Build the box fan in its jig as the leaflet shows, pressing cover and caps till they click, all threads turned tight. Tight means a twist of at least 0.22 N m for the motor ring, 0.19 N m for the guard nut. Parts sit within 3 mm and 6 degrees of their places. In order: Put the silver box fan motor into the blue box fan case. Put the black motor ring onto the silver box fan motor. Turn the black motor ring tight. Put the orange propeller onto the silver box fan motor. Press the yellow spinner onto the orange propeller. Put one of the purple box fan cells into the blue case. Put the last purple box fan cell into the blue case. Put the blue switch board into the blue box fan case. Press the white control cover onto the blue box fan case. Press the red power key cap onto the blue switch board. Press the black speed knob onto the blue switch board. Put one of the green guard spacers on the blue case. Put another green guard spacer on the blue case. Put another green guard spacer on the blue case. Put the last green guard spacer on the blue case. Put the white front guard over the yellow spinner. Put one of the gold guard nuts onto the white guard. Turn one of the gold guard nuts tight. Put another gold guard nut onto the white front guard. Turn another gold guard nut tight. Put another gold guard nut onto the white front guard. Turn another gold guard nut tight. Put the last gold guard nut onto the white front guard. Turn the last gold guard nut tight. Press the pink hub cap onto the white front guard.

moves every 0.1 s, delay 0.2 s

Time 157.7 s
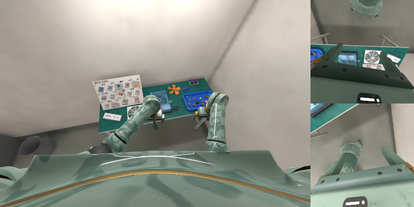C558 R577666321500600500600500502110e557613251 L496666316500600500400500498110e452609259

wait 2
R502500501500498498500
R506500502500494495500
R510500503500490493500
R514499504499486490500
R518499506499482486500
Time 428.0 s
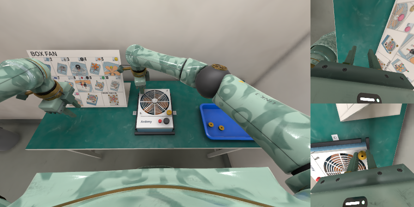C558 R483623346499600500509500600023e542559304 L414609306500600500504500600036e368554250

R501500499499557500500e500494501
R501500499499556501500
R501500499499557501500
R501500498499557501500
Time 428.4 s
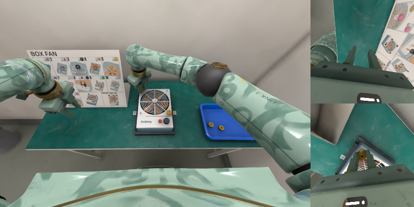C558 R483623346499600501581500559023e542557304 L414609306500600500504500600036e368554250

R501500498499557501500
R501500498499556501500e501494502
R501500498499556501500
R501500499499557500500
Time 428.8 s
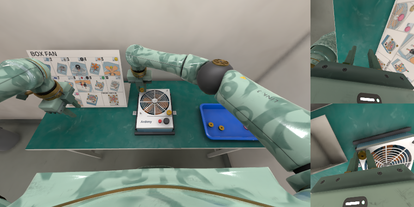C558 R483623346499600500597501477023e542555305 L414609306500600500504500600036e368554250

R500500499499557500500
R500500499500553500500
R500500499500533500500
R500500499500512500500
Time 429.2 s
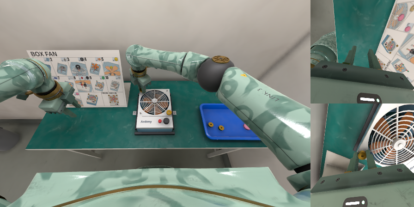C558 R483623346499600500548501412023e542554305 L414610306500600500504500600036e368555251

R500500499500502500500
hold
R500500499500500500510
hold
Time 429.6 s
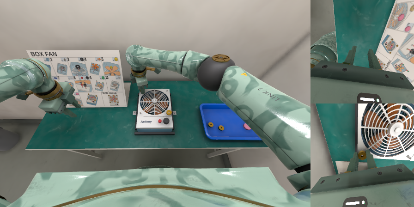C558 R483623346499600500529501404023e542553305 L414610306500600500504500600036e368555250

hold
hold
R500499500500496500500
R500499500500476500500
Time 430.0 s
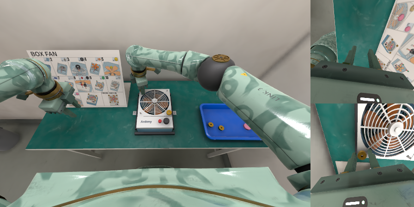C558 R483623346499600500529500404033e542553305 L414610306500600500504500600036e368555250

R500500499500455500500
R501500499500445500500e502502500
R501499500501444500500
R500499500501443500500
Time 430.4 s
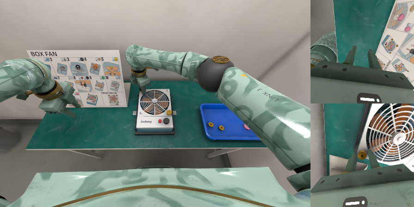C558 R483623346499600500568500427033e542555305 L414610306500600500504500600036e368555250

R500499500500443500500
R500500499500444500500
R500500499501443500500
R500499500501443500500
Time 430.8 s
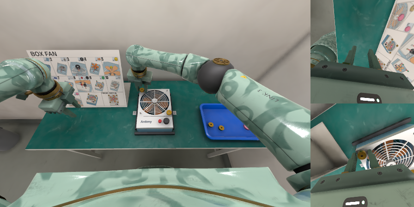C558 R483623346499600500600501504033e542557305 L414609306500600500504500600036e368554250

R500499500501443499500
R500500499501444499500e499501499
R500500499501443500500
R501499500500443500500
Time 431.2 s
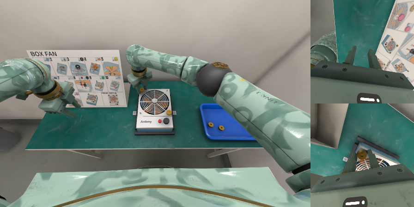C558 R483623346499600500562501578033e542558304 L414609306500600500504500600036e368554250

R500500500500443500500
R500500499501443500500
R500499499501443500500
R500499500501444500500
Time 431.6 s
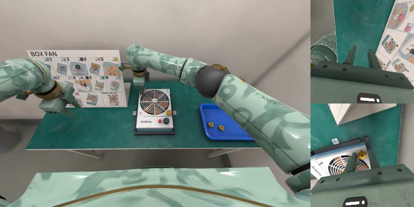C558 R483623346499600499481500598033e542560303 L414609306500600500504500600036e368554250

R500500500501444500500e499500500
R500500500501443500500
R501499500501443500500
R500500499501443500500
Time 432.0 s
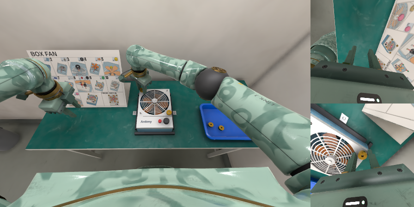C558 R483623346499600500414499551033e542561303 L414609306500600500504500600036e368554250

R500500500501447500500
R500499500501467500500
R500499499500488500500
hold
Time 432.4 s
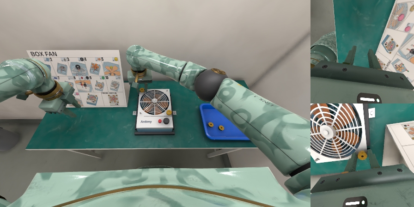C558 R483623346499600500403499475033e542562303 L414609306500600500504500600036e368555250

hold
R500500500500501500467
hold
hold
